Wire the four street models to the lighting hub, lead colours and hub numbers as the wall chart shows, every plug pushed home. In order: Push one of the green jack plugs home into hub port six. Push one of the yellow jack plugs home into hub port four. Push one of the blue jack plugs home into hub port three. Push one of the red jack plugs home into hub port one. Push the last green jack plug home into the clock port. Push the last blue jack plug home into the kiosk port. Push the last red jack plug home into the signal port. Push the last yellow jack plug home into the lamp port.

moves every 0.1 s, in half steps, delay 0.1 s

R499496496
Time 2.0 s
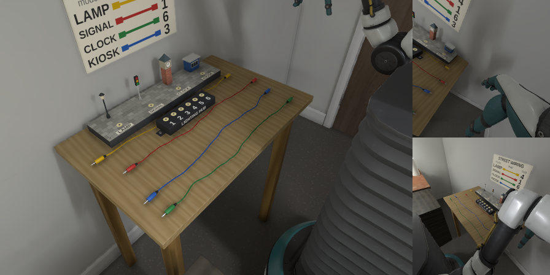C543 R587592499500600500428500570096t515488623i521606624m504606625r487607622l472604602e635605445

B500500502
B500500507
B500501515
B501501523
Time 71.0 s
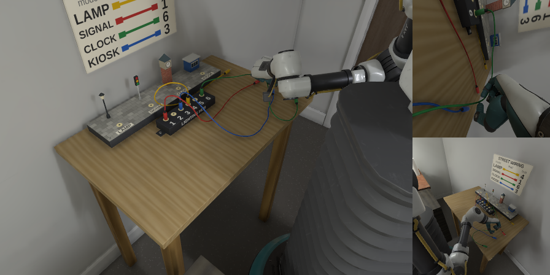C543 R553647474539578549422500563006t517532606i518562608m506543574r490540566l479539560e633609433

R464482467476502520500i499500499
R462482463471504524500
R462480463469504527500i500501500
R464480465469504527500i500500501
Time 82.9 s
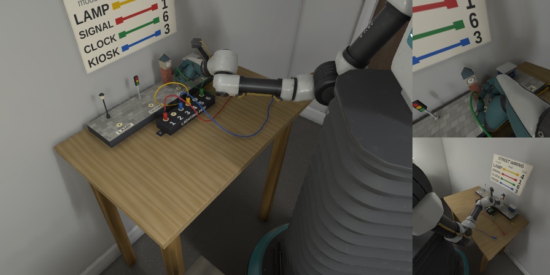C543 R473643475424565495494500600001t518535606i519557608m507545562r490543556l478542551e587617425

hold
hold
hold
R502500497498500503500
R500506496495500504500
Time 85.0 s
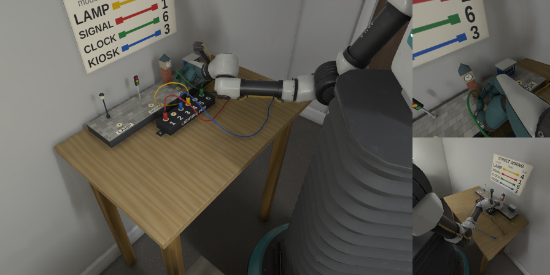C543 R474647475423563494494502600001t519535607i519557608m507545562r490543556l478542551e588617425

Rt501513493i502488493
Rt500511494i501490494
Rt500509496i501492496
R502498497t501514492i503487492m500500501r500500501
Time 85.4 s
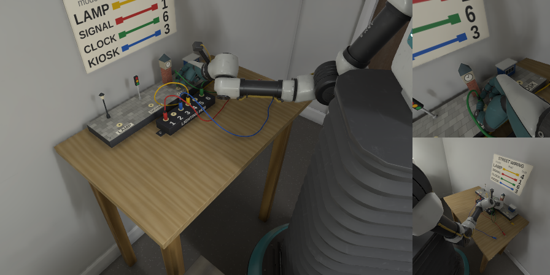C543 R474647475423563494494502600001t519535607i518557608m507545562r490543556l478542551e587617425

R504500498t502520487i504482487
R504504498t502524484i505479484
R504508498t503526481i506477482
R502512497t503528478i506475479r500500499
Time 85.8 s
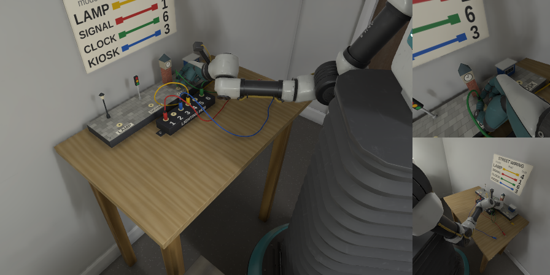C543 R474647475423563494494502600001t519535607i519557608m507545563r490543556l478542551e588617425

R502516497t503529478i506474479
R502514497
hold
Rt502528477
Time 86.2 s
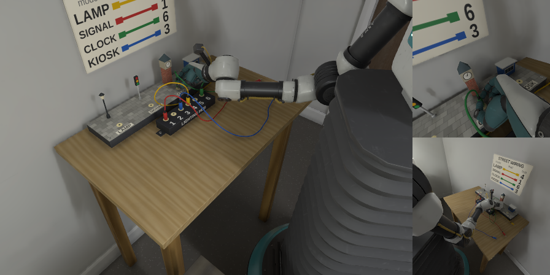C543 R474648475422563494493502600001t520536607i519558608m507545563r490543556l478542551e588617425

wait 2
R502512497
hold
R504514498
hold
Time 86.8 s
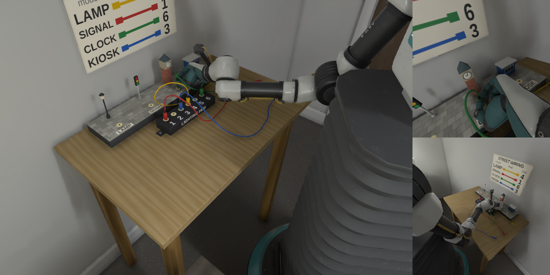C543 R474648475422563494493502600001t520536607i519558608m507545563r490543556l478542551e588617425

hold
hold
R501506498t501517489i503484490
R500500500499502497500t500502499i500498499
R498494499499504486500t500498500i500502500
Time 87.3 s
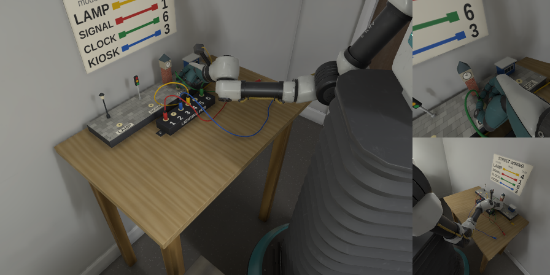C543 R474648475422563494494502600001t520536607i519557608m507545563r490543556l478542551e588617425

R498488499499506474500t500496500i500504500
R497484498499506467500t500496500i500505500
R498486496501508463500i500503500
R499486495502508462500r500500501
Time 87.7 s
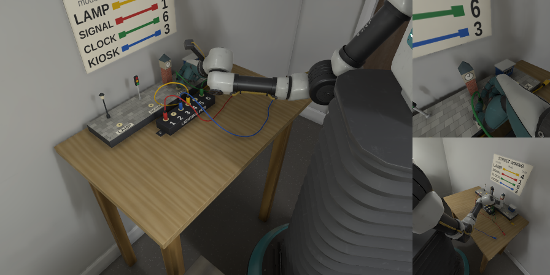C543 R474647475434575496498503600007t520532607i519562608m507545563r490543556l478542551e583616424

R499488497500508461500t499500500m500499505r500499502l500499501
R499488497499508462500t498501500i499500500m500498507r500498506l501498505
R499488497499508462500m500498508r500499504l500499504
R499486497500508461500t499501499m500500506r500499503l500499503
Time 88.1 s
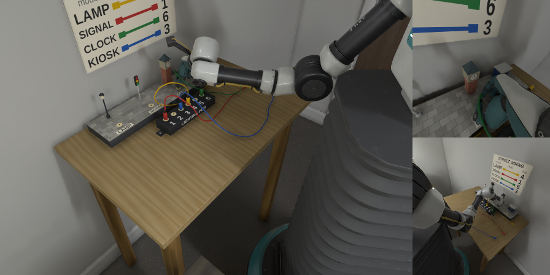C543 R475646475459591499505503600006t518532607i518562608m507543570r490541561l479540555e569609422

R498486499502508462500m500500504r500500502l501498503
R499486497501508463500l501498503
R499488497499506469500r500500502
R501488498500504481500m500500501r500500502
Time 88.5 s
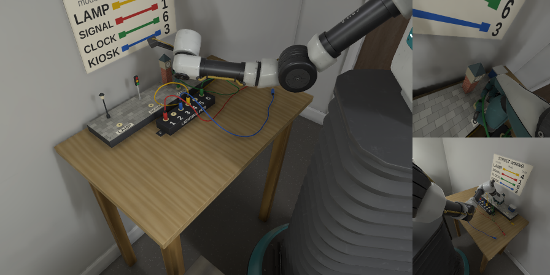C543 R475645475480598501510501599005t518532606i518562608m507543573r490541563l479538557e560603422

R501494498501502491500l500501501
Rr500500502
Rl500501501
hold
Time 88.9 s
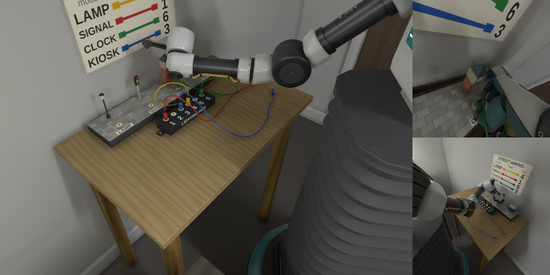C543 R475644475487599501511500599005t518532606i518562608m507543574r490541565l479539559e555599422

Rt500504500i501495500r500499501l500500501
R502496501
R501496503i501495500
Rt499502500i500495500
Ri500495500
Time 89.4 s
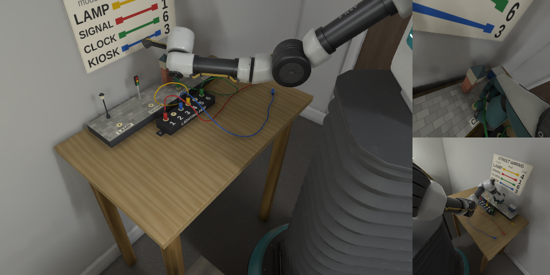C543 R475644476486599501511500599000t518536606i519557608m507543574r490540566l478539560e555599422

Rt500497500i501495500
Rt500496500i501495499
R502498497t501503498i501496497m500501499r500500499l500500499
R504500493t500506498i500497497m500501498r500501498l501500498
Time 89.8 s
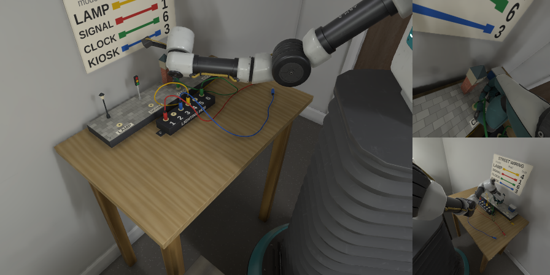C543 R475644476486599501511500599000t518534606i520551608m507543574r490540566l478539560e555599422

R505502491m500500497r500500497
R507508492t501506498i501495498m500500497r500500497l501501498
R506514494t501506497i501494497r500500498l500501498
R505518496t501507497m500500498
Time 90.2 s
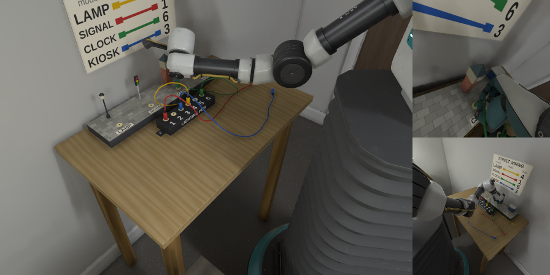C543 R475645475486599502511500599000t518536606i519553608m507544570r490540563l479540557e556599422

R505522496t500508497i501493496r499501499
R505522496i501492496
R506526494t501509497i502492496
R506526494t501510496
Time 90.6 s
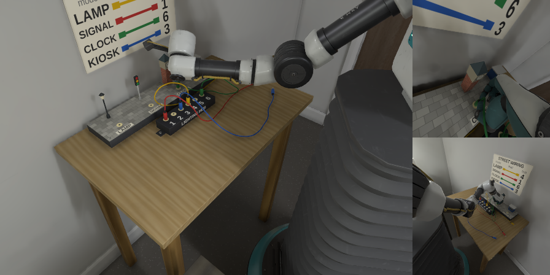C543 R475646475485599502511499599000t518535605i519553607m507544569r490541562l479540556e556600422

Ri502491495l500500499
hold
Rt501511496i499489495r500500499
Rt502512495m500500499
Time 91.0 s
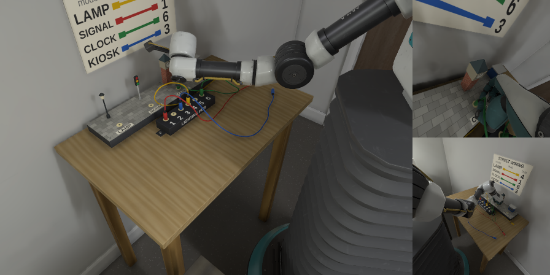C543 R476647475485599502511500599000t517536605i519554607m507544569r490541562l478540555e556600422

Ri502488494
R500512496t501511495i501490494
R501504498t501505498i500497498m500500502r500500502l501500502
R500494500t501499500i500505500m499500505l501499504
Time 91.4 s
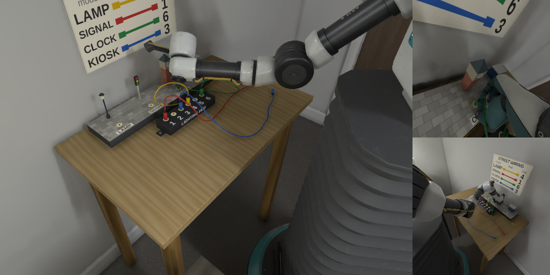C543 R476647475485599502511500599000t517536605i519554607m507544568r490541561l478540555e556600422

R497484501t501496501i499508501m499500505r500500502
R496478500i498509502m500500504r500500502l500500502
Rt500496502i499505501r500500502l500500501
Rt500499501i500501500r500500502
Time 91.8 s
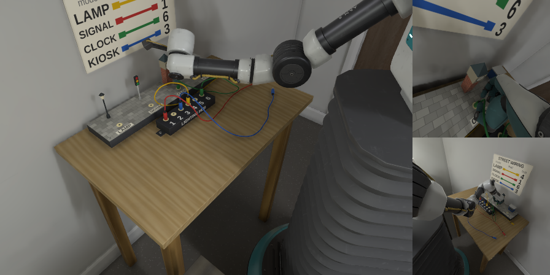C543 R475645475486599501511500599006t518532606i518562608m506543574r490541564l479539559e555599422

hold
hold
R499500497t500505500i500495500
R499504497
Ri500495500
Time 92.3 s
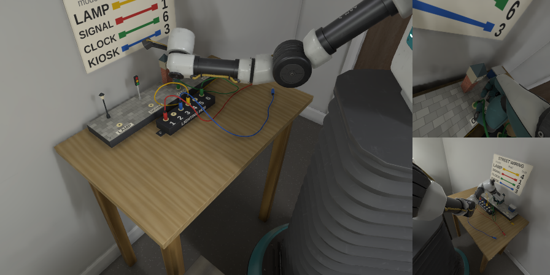C543 R475645475486599501511500599004t518533607i518561608m507543574r490541566l479539559e555599422

Rt500500499i501495500
Rt500496500i501495500
Rt500496500i501495500
Ri501495499
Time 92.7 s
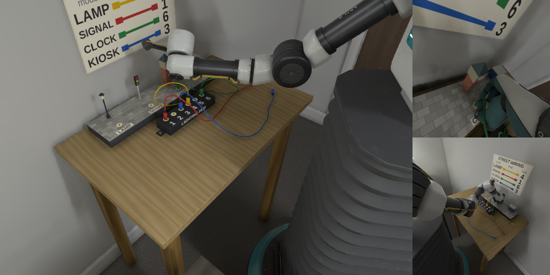C543 R475646475486599501511500599000t518535606i519554608m507543574r490541566l479539559e555599422

R502498497t501505498i501495497m500500499
R502500497t502518491i503486489m500500497r500500498l500500498
R503502495t504527482i505478480r500500497l501500497
R503506495t504529479i506475477m500500497
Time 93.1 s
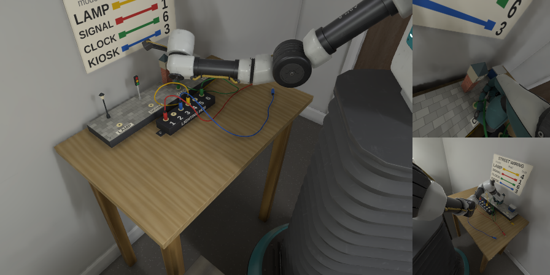C543 R475646475486599501511500599000t518535606i519552608m507543572r490541564l478539558e555599422

R505510496m500500497r500500497l501501497
R505516496t505529478i507474476m500500497r500500497
R505520496m500500497l500500498
R506524494m500500497r500501497l500500498
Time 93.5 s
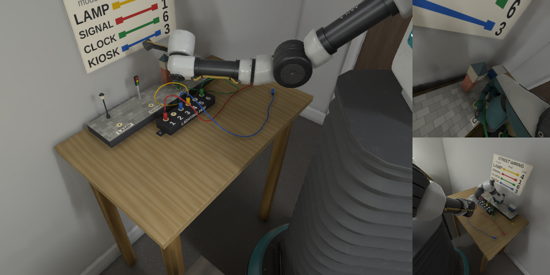C543 R475646475485599502511500599000t517536606i519553608m507544569r490541561l479540555e555599422

R506526494
Rm500500497r500501497l500501498
hold
hold
R504514498m500501498r500501499l500501499
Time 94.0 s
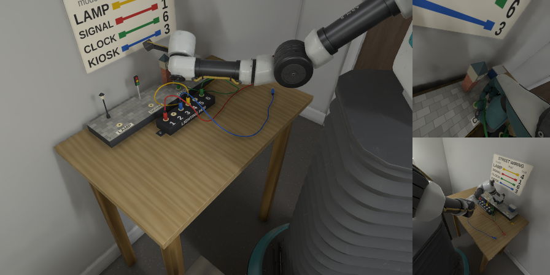C543 R475646475485599502511499599000t517537606i519554608m507544565r490542557l478541552e555599422

R504504498
R501498498
R501492498
R501490498
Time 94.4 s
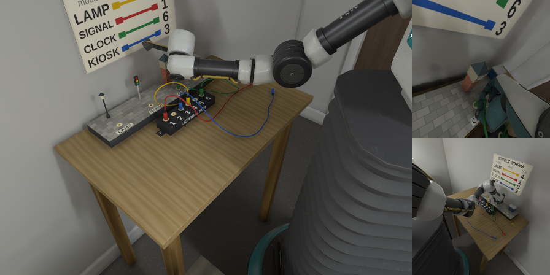C543 R475646475486599501511500599000t517537606i519554608m507545563r490542557l478542551e555599422

hold
Rt504525481i506474478m500501499r499501499l500501499
Rt504524483i506475480
Rt505526480i507473477
Rt504524482i506476479m500499501l501499501
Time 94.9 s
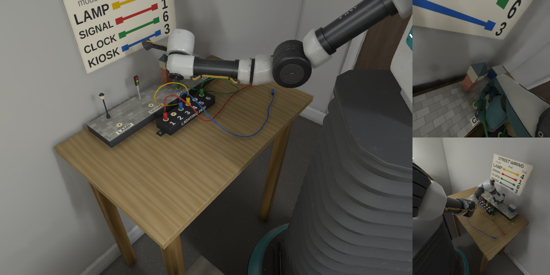C543 R475645475486599502511500599000t517537607i519553609m507546562r490543556l478542551e555599422

R501498498t502514490i503488489m500499505r500499502l500500502
Rt501501498i500503496m500499508r500499505l501497506
Rt500495501i499509498m499499509r500498506l501497507
R503484499t501493502i499510499
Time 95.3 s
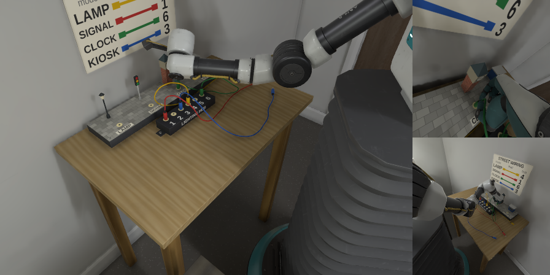C543 R475646475486599501511500599000t517537606i519555607m507544568r490542559l478540555e555599422

R505462499t500493500m500499504r500500502l501499504
R514434497504492498500t500498499i500502501m500500502r500500502
R526410495508480491500t500500499l500500501
R543404495512470484500r500500502
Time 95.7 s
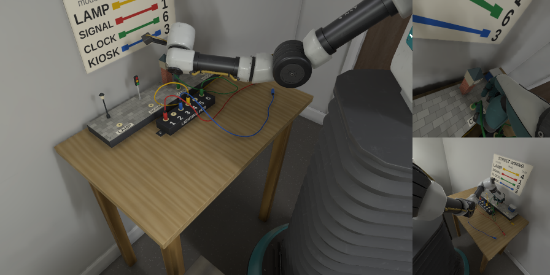C543 R476639475487599502510499600008t518530607i518563607m506543574r490541563l479539559e556600422

R557412494513468482500r500500502
R569428494513466482500
R577444495514466480500r500499501
R582462495514466480500
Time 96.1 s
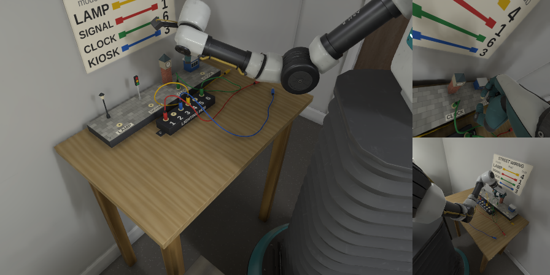C543 R488621475497600509485490598007t518531606i518563608m506543574r490541565l478539560e565607422

R583474493514464480500
R584484492513464482500
R582490491514466480500
R581498492514466480500
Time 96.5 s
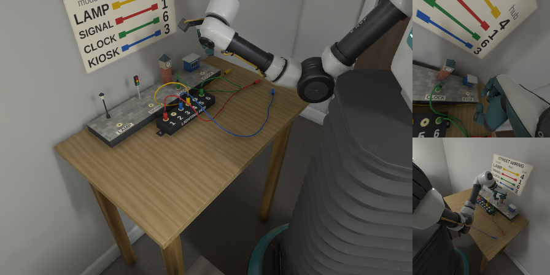C543 R505617474506598519460485590007t518531606i518563608m506543574r490540566l478539560e579614422

R580500494514466480500
R580504494513464482500
R579506493513464482500
R580512491513466482500
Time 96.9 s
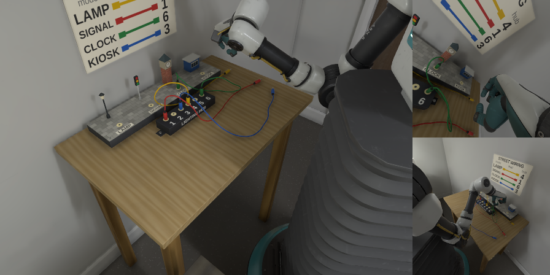C543 R521617474512594531438483577007t518531606i518563608m506543574r490540566l478539560e596619423

R580516491514466480500
R579520493516466481500
R577524492515466483500
R577530492513466482500
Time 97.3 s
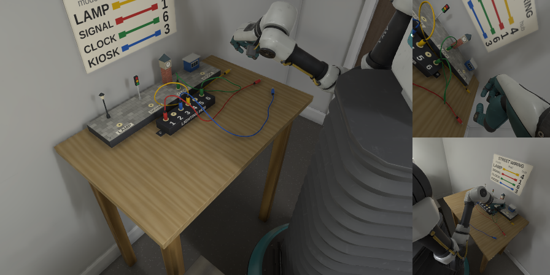C543 R537621473515589544420485558007t518531606i518563608m506543574r490540566l478539560e619620426

R574540493513466482500
R571552493514464480500
R567564493513466482500
R557578494513466482500
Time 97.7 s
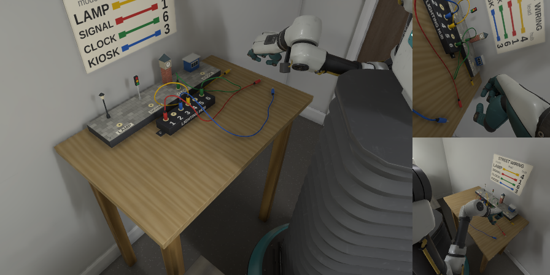C543 R551629473514582555407492536007t518531606i518563608m506543574r490540566l478539560e646611431

R543590495512468484500
R526588495510476487500
R515574495504488493500
R504548498
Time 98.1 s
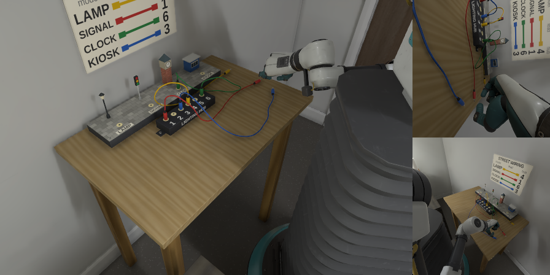C543 R559644472511577563402499518007t518531606i518563608m506543574r490540566l478539560e656606430

R498522499
R497504498
hold
hold
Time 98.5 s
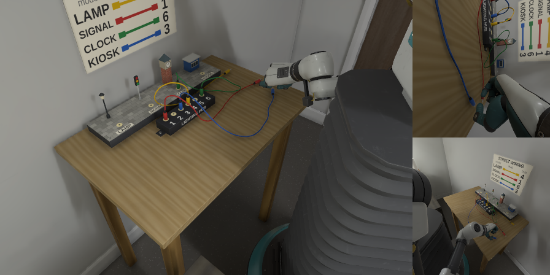C543 R560651472511577563401500517007t518531606i518563608m506543574r490540566l478539560e657606428

hold
hold
R494498499
hold
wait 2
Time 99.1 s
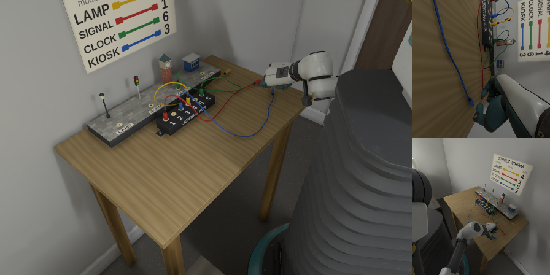C543 R559651472511577563401500517007t518531606i518563608m506543574r490540566l478539560e656606428

R501518510
R503536518
R501542517
R499534506
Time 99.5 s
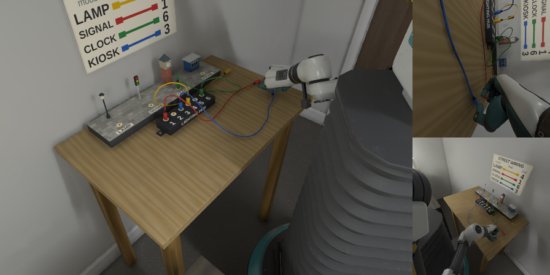C543 R560657475511577563401500517007t518531606i518563608m506543574r490540566l478539560e656606430

R498520499
hold
R499502497t500501500
hold
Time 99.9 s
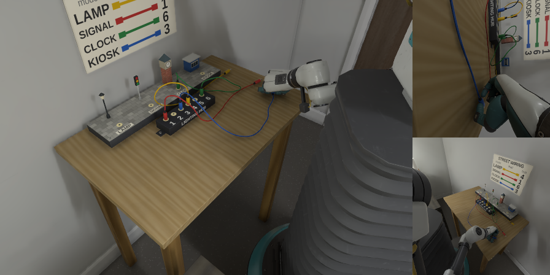C543 R560659475510577563401499517006t517531606i518562608m506543574r490540566l478539560e655606430

hold
Rt500505500i500495500
hold
hold
Rt501499500i501495500
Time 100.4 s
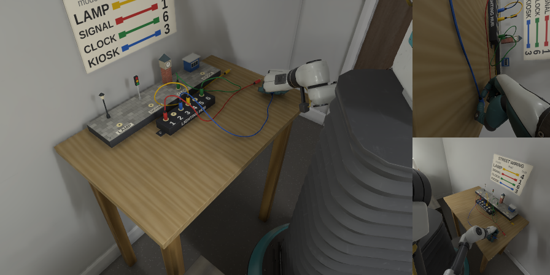C543 R560659475510577563401499517002t517535606i518560608m506543574r490540566l478539560e655606430

Rt501502497i501495497m500500499r500500499l501501499
Rt502509494i502489494m500500497r500500497l501501497
Rt502515491i503486491
Ri503487492m500500497r500500497l501500497
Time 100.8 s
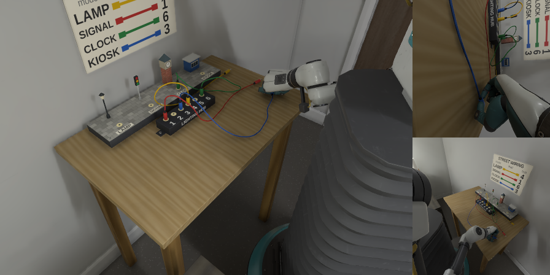C543 R560659475510577563401499517001t518535605i518558607m506543572r490540564l479540558e655606430

Rt502516492i503485492m500500497r500500497
Rm500500497l500500498
Rt502516491m500500497r500500497l500500498
hold
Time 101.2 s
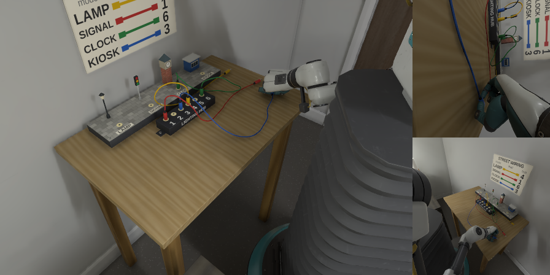C543 R560659475510577563401499517001t518535606i519558608m506543568r490540561l479540555e655606430

Ri503485491m500500497r500501497l500501498
R501498498
R500484500499504502500m500500497r500501498l500501498
R497464501496508507500
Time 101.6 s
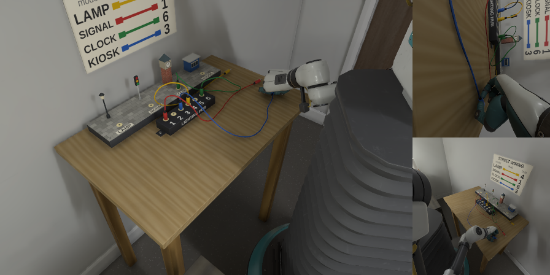C543 R560658475511577563402499518001t518535606i518558608m506544565r490541558l478541552e656606430

R487448502490514517500t501512493i502489493m500501498r500501498l500501498
R481444505486520524500t501508496i502493496
R474448508484524528500t501507496m500501499r500501499l500501499
R469454509482526527500i501493496r500502500
